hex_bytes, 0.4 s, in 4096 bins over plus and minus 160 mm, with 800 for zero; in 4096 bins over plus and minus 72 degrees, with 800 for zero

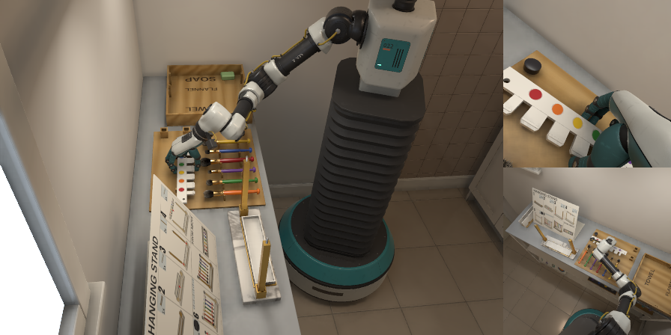R -165 986 1050, 0 100 0, -99 0 -12, 54, tips 15 9 125, 24 78 126, 6 78 125, -10 40 66, -22 39 60. Base. Camera 1016, 4 68 73, 100 -6 0

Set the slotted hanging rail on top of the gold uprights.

8047FC7C38008008009DB8048847F97F47AE8058017AF7FA8017FF7C881380D7C8800800800
